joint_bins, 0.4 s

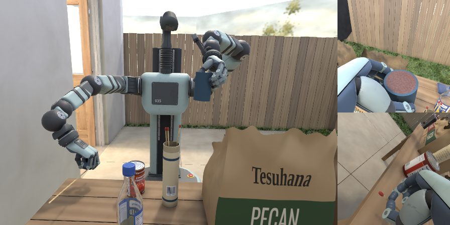R joints 101 23 28 39 -12 -72 -90, 621 -238 43, -1 0 -100, 6 100 0, 0, tips 14 32 90, 16 43 91, 5 37 53, -8 36 47. L joints 141 32 64 93 56 9 33, 631 137 362, 54 -58 -61, -73 -69 0, 45, tips 14 -9 105, 18 -66 105, 4 -66 105, -10 -62 102. Torso joints 459. Camera 1269 41 408, -97 -1 -23, -2 100 2

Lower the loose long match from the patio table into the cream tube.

146 129 135 128 135 111 140 1 128 128 128 128 128 128 128 128 128 128 128 128 128 128 128 128 128 128 128 96 128 128 128 128 128 128 128 128 128 128 128 128 128
